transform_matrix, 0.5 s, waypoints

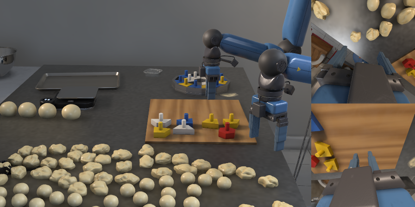R 430 -326 84, -1 0 -100, -40 -91 1, 30. L 591 178 122, 0 0 -100, 0 -100 0, 94. Base. Camera 1429 1078 644, -45 -83 -33, -88 47 0
right matrix: 0.915 -0.404 -0.007 0.430 -0.404 -0.915 -0.003 -0.326 -0.005 0.005 -1.000 0.084; gripper: 0.030
left matrix: 1.000 0.000 0.000 0.591 0.000 -1.000 0.001 0.178 0.000 -0.001 -1.000 0.122; gripper: 0.094
base: 0.000 0.000 0.000

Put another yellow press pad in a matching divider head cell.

right matrix: 0.981 -0.195 -0.001 0.509 -0.195 -0.981 0.000 -0.201 -0.001 0.000 -1.000 0.081
left matrix: 1.000 0.000 0.000 0.591 0.000 -1.000 0.000 0.178 0.000 0.000 -1.000 0.122
